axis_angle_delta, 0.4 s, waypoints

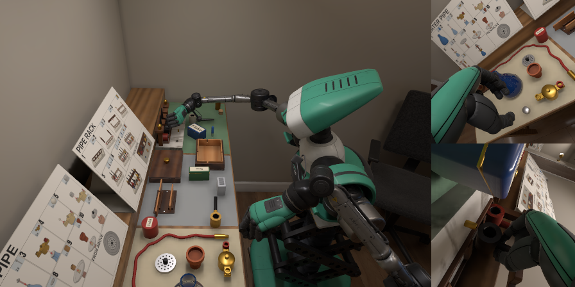R 707 -420 77, 93 10 -37, -9 99 5, 3, tips 16 35 124, 16 61 125, 7 45 62, -10 43 56, -22 41 51. L 374 360 262, 0 0 -100, -100 -1 0, 31, tips 15 -24 124, 23 -70 125, 6 -70 125, -10 -41 66, -21 -39 59. Base. Camera 533 805 867, -6 -80 -59, -100 4 5

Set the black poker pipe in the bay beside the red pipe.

right position: 0.0 0.0 -0.6; rotation: -0.31 0.95 0.09 0.2; gripper: 0.0; thumb: 0.0 1.2 -0.4; index: 0.2 -1.2 -0.4; middle: 0.0 0.0 0.0; ring: 0.0 0.0 0.0; little: 0.0 0.0 0.0
left position: 0.0 0.0 0.1; rotation: 0.61 -0.56 -0.56 0.7; gripper: 3.1; thumb: 0.0 0.0 0.0; index: 0.0 0.0 0.0; ring: 0.0 0.0 0.0; little: 0.1 0.0 -0.1
base: 0.0 0.0 0.0
